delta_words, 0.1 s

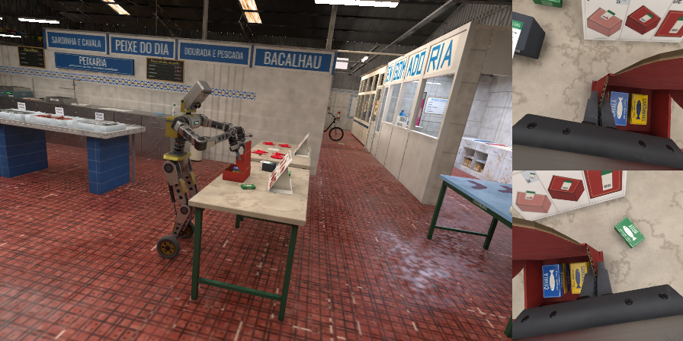R -77 516 2201, 43 90 -4, -8 -1 -100, 3. L -29 516 2440, 41 90 -13, -31 1 -95, 3. Base. Camera 711, 3 26 96, 99 -10 0

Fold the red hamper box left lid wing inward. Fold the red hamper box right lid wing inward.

R left 7 down 3 away 7 cw 9 tipright 4 open 2 L left 10 down 4 near 4 tipnear 1 ccw 9 tipright 4 open 2 B500500500
